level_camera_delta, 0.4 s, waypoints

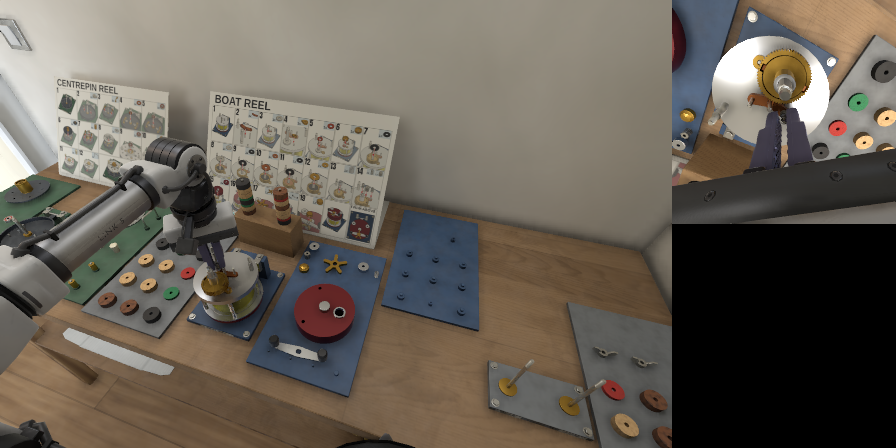R -233 479 406, 0 100 0, -93 0 -38, 8. Base. Head 18 43. Camera 602, 0 68 73, 100 0 0

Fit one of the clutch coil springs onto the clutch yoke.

R500500500500500500512 B500500500 E499500
